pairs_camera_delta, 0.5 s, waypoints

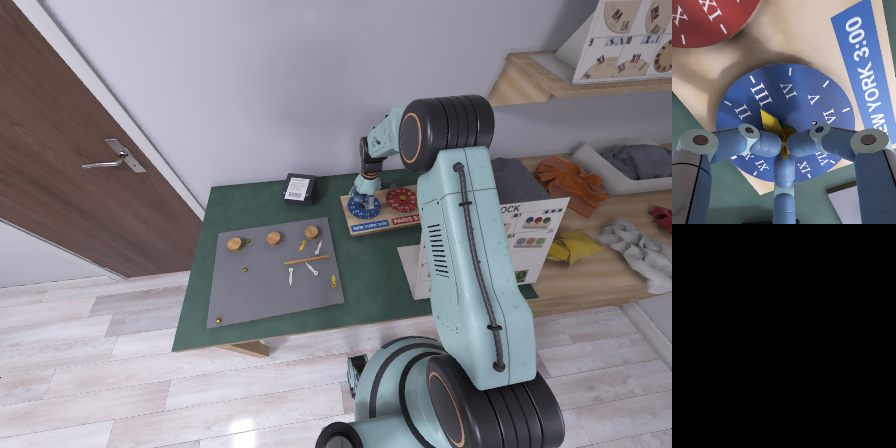R 112 -83 872, 0 56 83, -71 59 -40, 8, tips 0 -12 132, 11 6 131, -11 6 131. Base. Head -7 56. Camera 734, 0 -56 -83

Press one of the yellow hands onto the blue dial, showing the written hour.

position x=+0 y=+5 z=+8 rotation rx=-0.1 ry=+0.2 rz=+0.3 grip=-8 thumb thumb_x=+0 thumb_y=+1 thumb_z=+0 index index_x=-3 index_y=-1 index_z=-1 middle middle_x=+3 middle_y=-2 middle_z=-2 | base forward=+0 left=+0 turn_left=+0.0
